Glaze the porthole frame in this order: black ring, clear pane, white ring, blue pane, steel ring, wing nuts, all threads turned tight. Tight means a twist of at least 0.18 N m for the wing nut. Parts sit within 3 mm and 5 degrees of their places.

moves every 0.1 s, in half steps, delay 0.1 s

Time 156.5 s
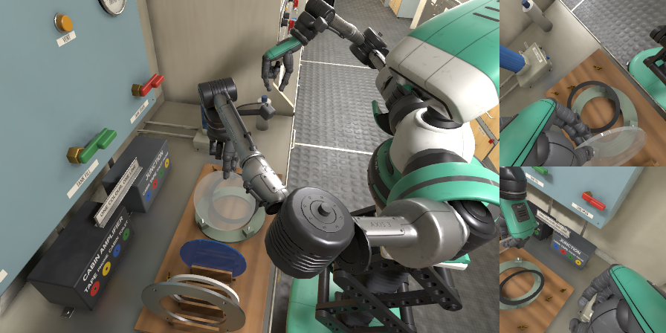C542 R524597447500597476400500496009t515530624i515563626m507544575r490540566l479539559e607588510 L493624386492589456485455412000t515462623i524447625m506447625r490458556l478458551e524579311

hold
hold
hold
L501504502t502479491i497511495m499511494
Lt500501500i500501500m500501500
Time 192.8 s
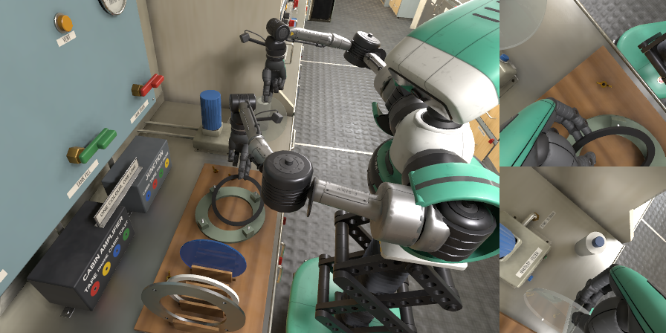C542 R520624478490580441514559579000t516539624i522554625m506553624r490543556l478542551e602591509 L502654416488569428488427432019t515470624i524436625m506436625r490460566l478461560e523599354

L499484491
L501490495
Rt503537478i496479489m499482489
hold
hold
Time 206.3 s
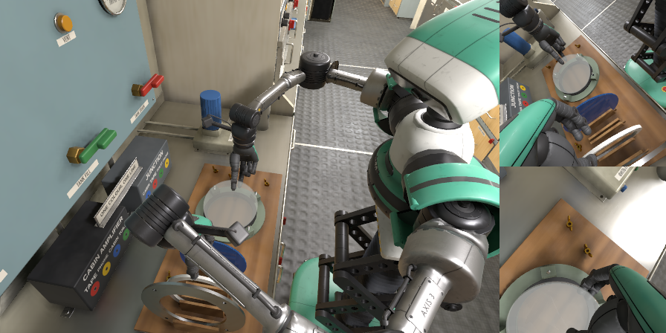C542 R497656405489579439513562577048t515517625i524580625m506580625r490540564l478540556e556597477 L482626325497597476483476404026t515473624i524433625m506433625r490460566l479461560e544599275

R501522502506500499500m500497500r500500502
R499520498509500499500i500498500l500500502
R499518494509500499500i500498500
R499514494509500499500m500499500l501500501
R501512495508500498500
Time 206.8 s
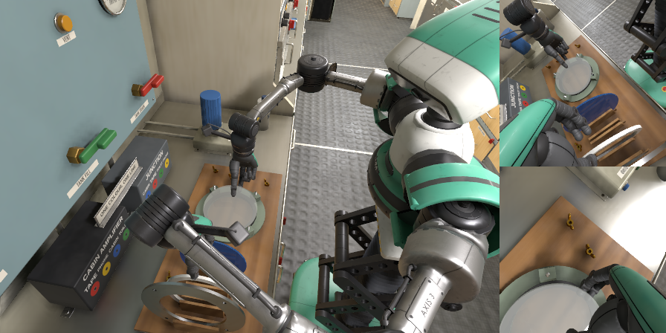C542 R497661405490582443514558581046t515517625i524578626m506578625r490540566l478539559e554599475 L482626325497597476483476404026t515473624i524433625m506433625r490460566l479461560e544599275

R501508502508500498500
R502506508509500499500
R503506512509500499500
R504506514509500499500
R503506517509500499500
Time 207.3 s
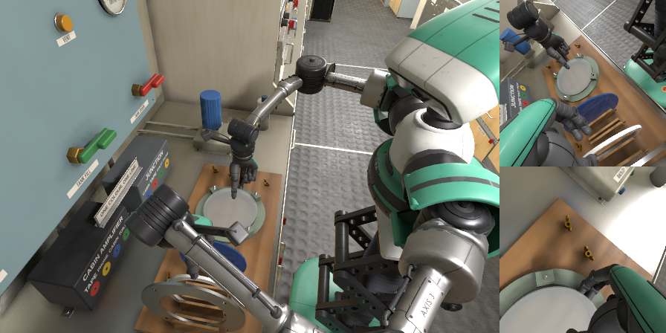C542 R497664407491586450514551585046t515517625i524577625m506578625r490540566l479539559e553598473 L482626325497597476483476404026t515473624i524433625m506433625r490460566l479461560e544599275

R502504515509500499500
R502502515508500498500i500501500
R504498514508500498500
R504480511
R502466508
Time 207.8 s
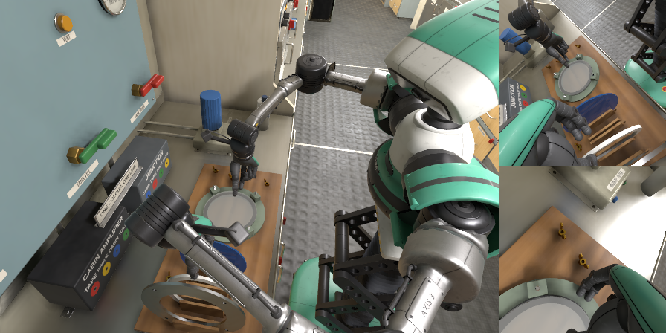C542 R498665411492589456515545588046t515516625i524577625m506578625r490540566l479539559e553598472 L482626325497597476483476404026t515473624i524433625m506433625r490460566l479461560e544599275

R500470504e501480502
Le503494498
hold
R500498500
hold
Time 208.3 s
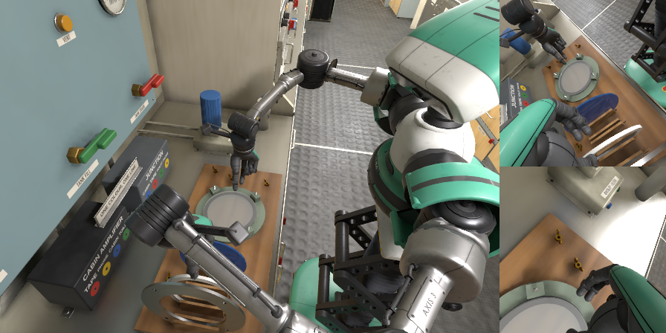C542 R498660412492590456515544588046t515516625i524577625m506578625r490540566l479539559e553594473 L482626325497597477483476404026t515473624i524433625m506433625r490460566l479461560e544598275

R498492492504490502500t500506500i500494500m500494500
R494480478508472505500t500511500i500489500m500489500
R489472458512452509500t500512500i500489500m500488500
R487470440517434513500t501511498i499495499m500495499r500500499
R488476426521424515500t500501500i500498500m500499500r499500500
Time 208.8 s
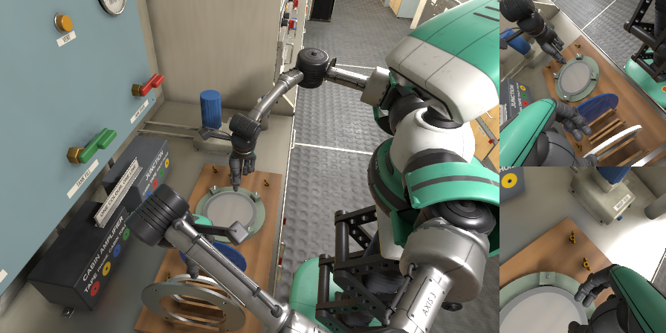C542 R497656406498592461492539592024t515527625i524566625m506566625r490540566l479539559e552592470 L482626325497597476483476404026t515473624i524433625m506433625r490460566l479461560e544598275

R490488415523420514500t500504498i500497499m500497499
R492498409521420515500t502518494i499490497m499490496r500501498l500500498
R492502409521418515500t500502500i500499500m500499500r500501500l500499500
R493504408522418517500t501511497i499495499m500495499r500500499l500500499
R493504408522418517500t499489503i501505502m501504502r500500501l500500501
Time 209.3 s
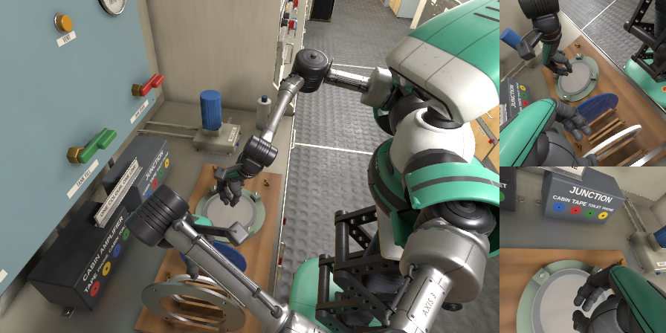C542 R495655388506598480434520573005t516540621i523560623m506560623r490541565l479539558e547587454 L482626325497597476483476404026t515473624i524433625m506433625r490460566l479461560e544598275

R497510413519424516500r500500501e492508456
R497516422517432513500t499490503m500504502e491540470
R498528443512448509500e491560482
R497538469506472506500e496562493
R499536491500490504500e498548501
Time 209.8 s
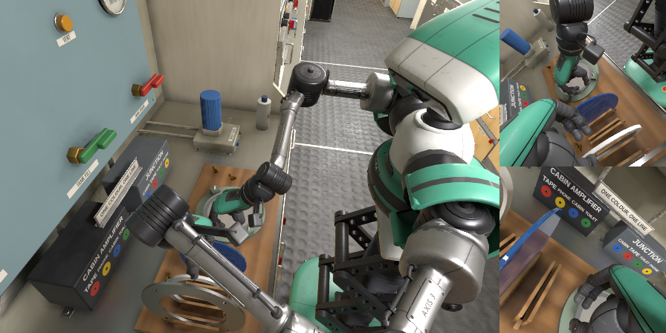C542 R494659367501600500402501519020t515529624i524564625m506564626r490541566l478539559e544593443 L482626325497597476483476404026t515473624i524433625m506433625r490460566l479461560e544598275

R500520500498498501500
R500506500
R500500500
hold
R501502502
R501510502e500512500
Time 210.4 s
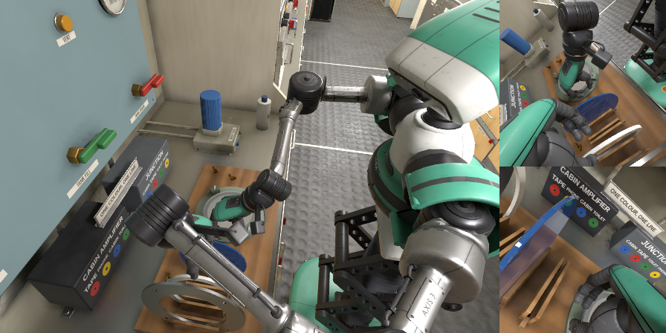C542 R493663367500600500401500517020t515529625i524564625m506564626r490541566l478539559e544599443 L482626325497597476483476404026t515473624i524433625m506433625r490460566l479461560e544598275

R504520502e501524506
R504524502e501530502
R502524503e503528505
R499514503e503524505
R500508504e502520508
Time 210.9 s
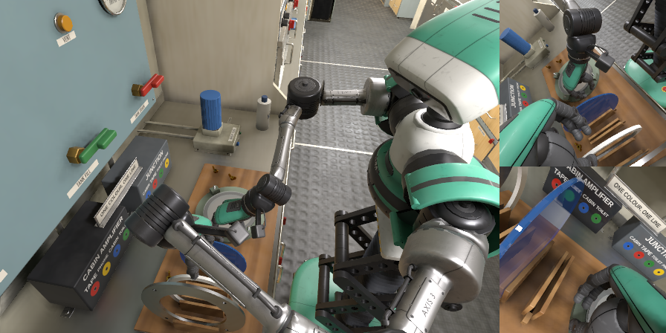C542 R494667367500600500401500517020t515529625i524564625m506564626r490541566l478539559e545604444 L482626325497597476483476404026t515473624i524433625m506433625r490460566l479461560e544598275

R503504505
R501500506
R501500506
R501500506
hold
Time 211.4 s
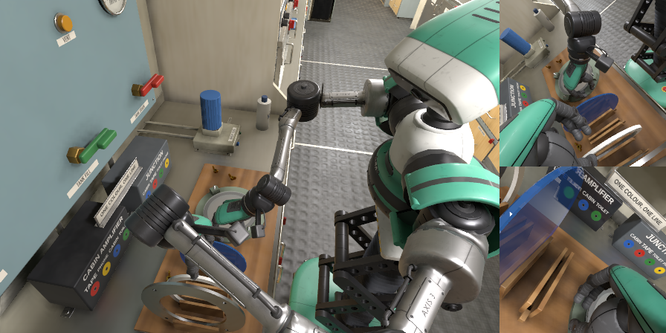C542 R494668368500600500401500517020t515529625i524564625m506564625r490541566l478539559e545606446 L482626325497597476483476404026t515473624i524433625m506433625r490460566l479461560e544598275

hold
R501496497
R500490496
R500474496
R499462498
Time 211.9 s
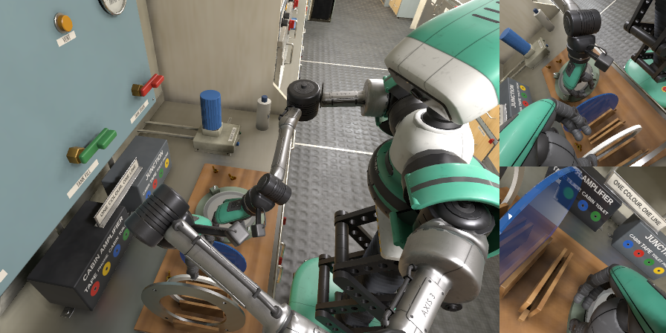C542 R494668368500600500401500517020t515529625i524564625m506564626r490541566l478539559e545606446 L482626325497597476483476404026t515473624i524433625m506433625r490460566l479461560e544598275

R501470497
hold
R500498500
hold
hold
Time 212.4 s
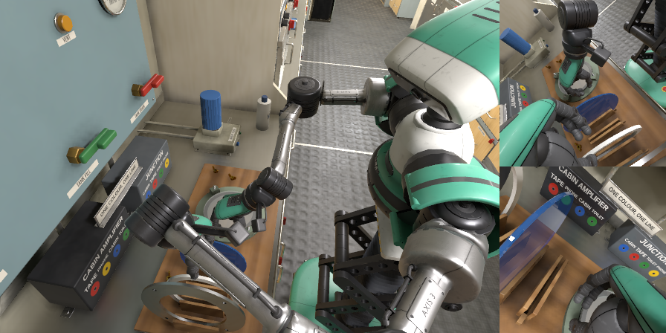C542 R494663368500600500401500517020t515529625i524564625m506564626r490541566l478539559e545603446 L482626325497597476483476404026t515473624i524433625m506433625r490460566l479461560e544598275

R500472504 L502518496499500503500
R502444511 L502538492
R508414525498498501500 L501546490
R516404542 L500536493500498500500
R525402572494496501500e521464585 L501520497
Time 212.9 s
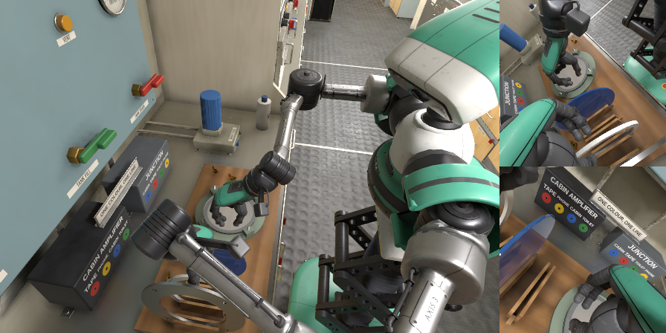C542 R495651371500600499401500516020t515529625i524564625m506564626r490541566l478539559e545599449 L482633323496597476483476404026t515473624i524433625m506433625r490460566l479461560e546600273

R534410594491494501500e536474614
R542418612490492499500e552480628
R545424617490490499500
R545426620490490499500 L500498500
R546428619490490499500
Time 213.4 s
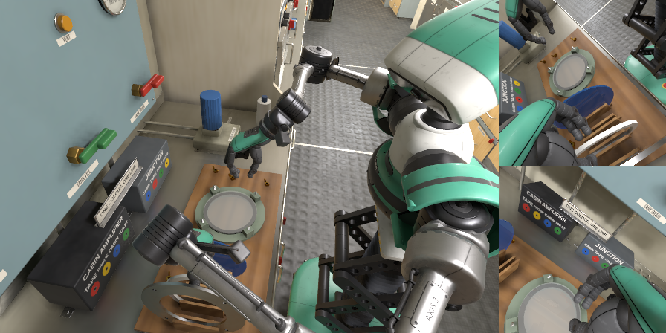C542 R504629396499600491401500510020t515529625i524564625m506564626r490541566l478539559e555592476 L482635323496597476484476404026t515473624i524433625m506433625r490460566l479461560e547601273

R546426619490492499500
R546426619490490499500
R545426620490490499500
R544428619490490499500
R543432614490492499500
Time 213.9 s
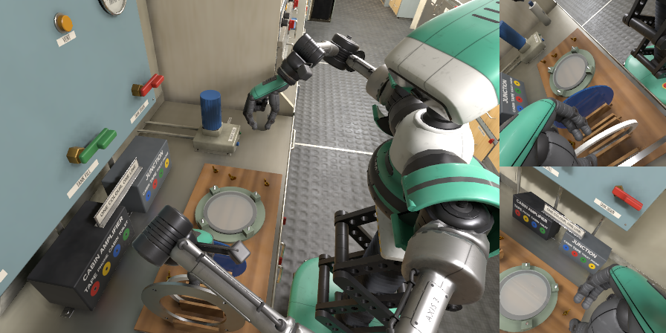C542 R515611425499598482400500502020t515529625i524564625m506564626r490541566l478539559e581591501 L482635323496597476484476404026t515473624i524433625m506433625r490460566l479461560e547601272

R540436604490492499500
R533448585493494500500
R523462561495494499500
R511480533
R503492512
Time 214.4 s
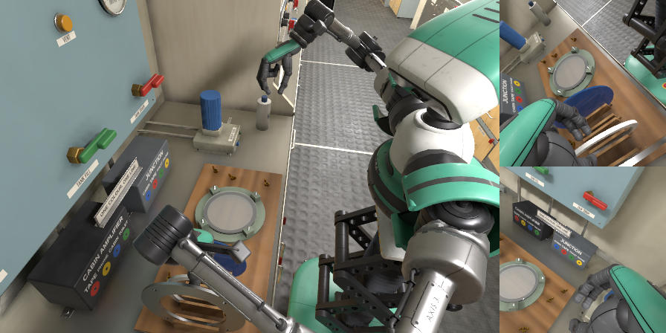C542 R523598446501597475400500496020t515529625i524564625m506564626r490541566l478539559e603592509 L482635323496597476484476404026t515473624i524433625m506433625r490460566l479461560e547601273

R499498503500500500500
hold
R502500499
Lt500495500i500505500m500505500
hold
Lt500495500i500505500m500506500
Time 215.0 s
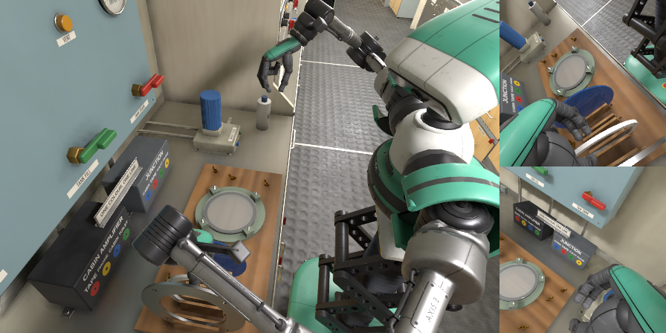C542 R524597447501597475400500496020t515529625i524564625m506564626r490541566l478539559e604592510 L482635323496597476484476404024t515472625i524434625m506434626r490460566l479461560e547601273

Lt500495500i500505500m500506500
Lt500495500i500505500m500505500
Lt500495500i500505500m500506500
Lt500495500i500505500m500506500
Lt500495500i500505500m500506500
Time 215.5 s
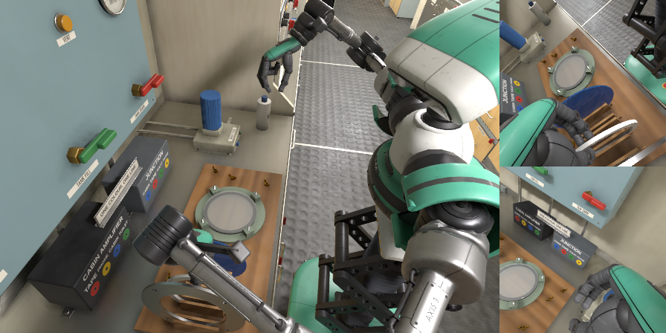C542 R523597447501597475400500496020t515529625i524564625m506564626r490541566l478539559e604592510 L482635323496597476484476404007t515464625i524442625m506443626r490460566l479461560e547601273

Lt500500499i500506500m500500499
Lt501489496i499504498m500505497l500500499
Lt503472488i497511495m499513493r500500497l500500497
Lt505459477i495517490m498519489l501500497
Lt506457475i495520490m498520488r500500497
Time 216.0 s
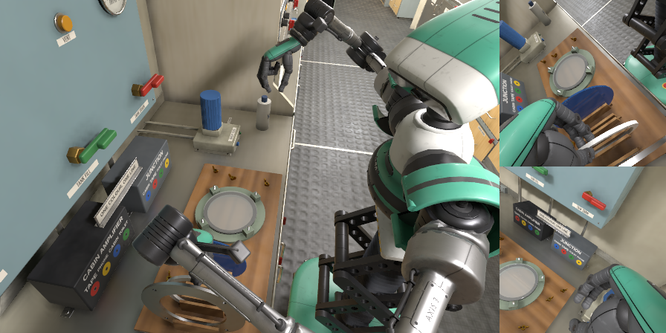C542 R523597447501597475400500496020t515529625i524564625m506564626r490541566l478539559e604592510 L482635323496597476484476404002t515463624i524446625m506446625r490460565l479461559e547601273

Li495520490r500500497l501499497
L501486497507500500500i496520490m498520488
L499466494521500496500r500500497l500500498
L498444492532500495500r500500497l500500498
L500432493534500494500e507488496
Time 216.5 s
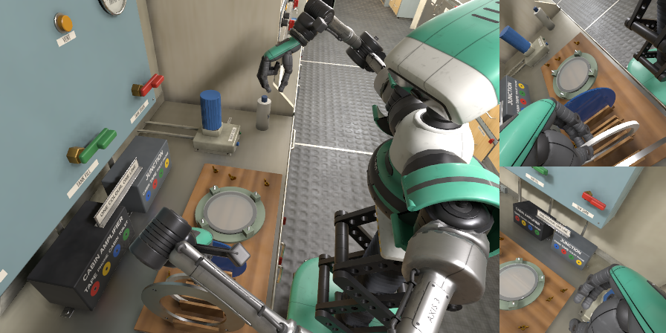C542 R523597447501597475400500496020t515529625i524564625m506564626r490541566l478539559e604592510 L482632323497598483484482403000t515461624i523446625m506446625r490460561l479460555e547600272

L501412495526500496500m499521487r500499497l500499498e495480503
L501388497e479472515
Re504500500 L501372502e465466528
L500364504t506461477i495522489r499499499l500499499
L505382527494500501500
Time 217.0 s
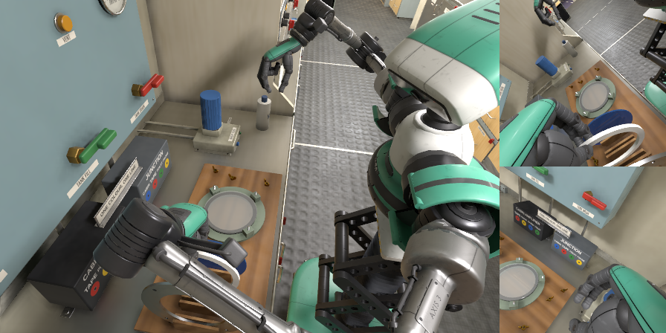C542 R524597447501597475400500496020t515529625i524564625m506564626r490541566l478539559e604592510 L482608323500600500484500401000t515460624i523445625m506446625r491459557l479459552e545595274

L514422569485500502500
L518460611476500503500i494521489r500499499
L520488633470500504500e458472558
L520506642470500504500e458470565
L522514641471500506500
